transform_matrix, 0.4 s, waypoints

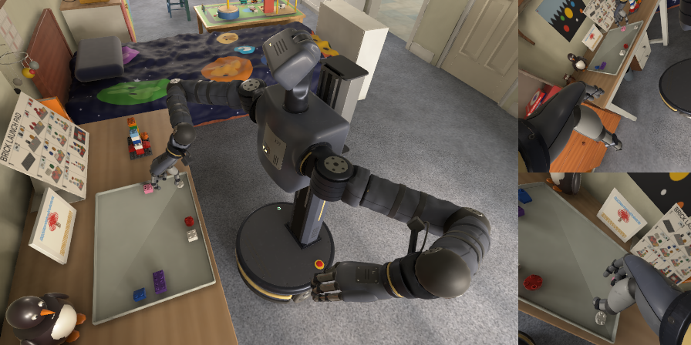R 464 -161 105, 0 2 -100, 99 -12 -1, 30, tips 15 16 124, 15 78 125, 6 43 74, -10 40 66, -21 39 60. L 222 470 284, 0 0 -100, -71 70 0, 96, tips 15 12 123, 21 -106 124, 4 -106 125, -13 -107 122, -28 -104 102. Base. Camera 499 571 902, -33 -58 -74, -88 48 2
right matrix: 0.119 0.993 -0.004 0.464 0.993 -0.119 0.024 -0.161 0.023 -0.007 -1.000 0.105; gripper: 0.030; thumb: 0.015 0.016 0.124; index: 0.015 0.078 0.125; middle: 0.006 0.043 0.074; ring: -0.010 0.040 0.066; little: -0.021 0.039 0.060
left matrix: -0.705 -0.710 0.003 0.222 -0.710 0.705 -0.003 0.470 0.000 -0.004 -1.000 0.284; gripper: 0.096; thumb: 0.015 0.012 0.123; index: 0.021 -0.106 0.124; middle: 0.004 -0.106 0.125; ring: -0.013 -0.107 0.122; little: -0.028 -0.104 0.102
base: 0.000 0.000 0.000

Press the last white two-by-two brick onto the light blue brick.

right matrix: 0.122 0.992 0.003 0.454 0.992 -0.122 0.010 -0.013 0.010 0.002 -1.000 0.086; thumb: 0.015 0.015 0.124
left matrix: -0.705 -0.710 0.002 0.222 -0.710 0.705 -0.003 0.470 0.001 -0.004 -1.000 0.284
